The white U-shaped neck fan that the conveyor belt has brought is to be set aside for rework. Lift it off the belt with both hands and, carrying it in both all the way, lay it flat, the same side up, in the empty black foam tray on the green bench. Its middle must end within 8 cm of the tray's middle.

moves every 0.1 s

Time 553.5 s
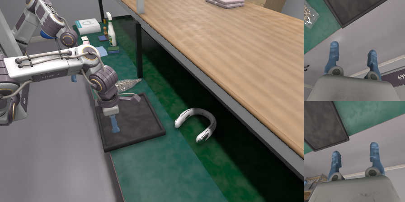C542 R472622361502600504526503403072e418556335 L421626437503600493459495409072e379558481

hold
R500502500 L500502500
R500508500e500508500 L500508500e500508500
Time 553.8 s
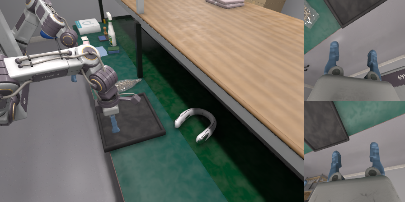C542 R472622361502600504526503403072e418556335 L421626437503600493459495409072e379558481

R500517500e500517500 L500517500e500517500
R500527500e500526499 L500527500e501526500
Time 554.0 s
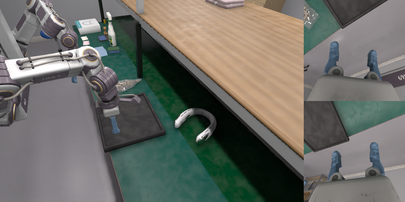C542 R472624361502600504526503403072e418558335 L421628437503600493459495409072e379560481

R500533500e501530498 L499534500e502530501
R500533500e501530498 L500533500e502530501
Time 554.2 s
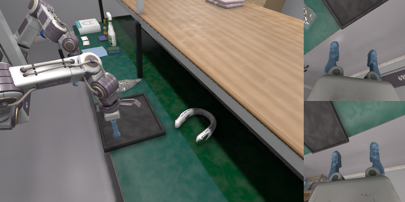C542 R472629361502600504526503403072e418563335 L421634437503600493459495409072e379564481

R500530500e501529499 L500530500e501529501
R500528500e500528500 L500527500e500528500
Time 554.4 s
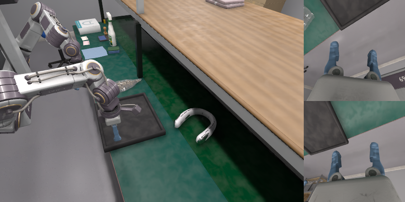C542 R472635361502600504526503403072e418568334 L421639437503600493459495409072e380569481

R500528500e500528500 L500527500e500528500
R500527500e500528500 L500527500e500528500
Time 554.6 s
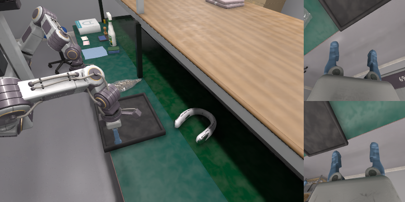C542 R472639361502600504526503403072e419572334 L421643437503600493459495409072e380574481

R500526500e499527500 L500526500e499527500
R500521500e498525502 L500522500e497525499
